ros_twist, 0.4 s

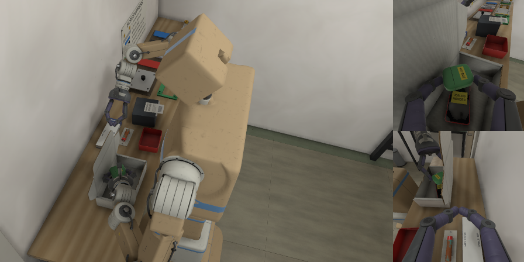R 380 -183 165, 0 77 -64, 100 0 0, 0, tips 0 -6 145, 0 7 146. L 292 4 97, 38 -71 -59, -88 -48 1, 56, tips 0 36 146, 0 -36 147. Base. Camera -24 675 1242, 4 -65 -76, -97 -21 13

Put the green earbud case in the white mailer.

right_twist: {linear: {x: 0.000, y: 0.001, z: 0.000}, angular: {x: 0.00, y: 0.00, z: 0.00}}
right_gripper: {position: 0.000}
right_thumb: {thumb_x: 0.000, thumb_y: 0.000, thumb_z: 0.000}
right_index: {index_x: 0.000, index_y: 0.000, index_z: 0.000}
left_twist: {linear: {x: 0.000, y: -0.002, z: -0.089}, angular: {x: 0.02, y: 0.00, z: 0.00}}
left_gripper: {position: 0.041}
left_thumb: {thumb_x: 0.000, thumb_y: 0.000, thumb_z: 0.000}
left_index: {index_x: 0.000, index_y: 0.000, index_z: 0.000}
cmd_vel: {linear: {x: 0.000, y: 0.000}, angular: {z: 0.000}}
